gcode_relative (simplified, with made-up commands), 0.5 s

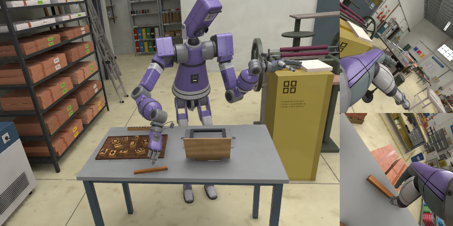R 612 -343 64, -4 -34 -94, 100 -4 -3, 15, tips 15 26 124, 15 68 126, 6 43 74, -10 40 66. L 389 509 387, 71 69 -14, 69 -72 -6, 96, tips 15 12 123, 21 -106 124, 4 -106 125, -13 -107 122. Base. Camera 1723 -324 820, -91 7 -42, 12 99 -9

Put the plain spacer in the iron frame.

T1 G91 G1 X9.8 Y-19.8 Z-20.9 A-9.1 B-0.6 C1.2 S15.0
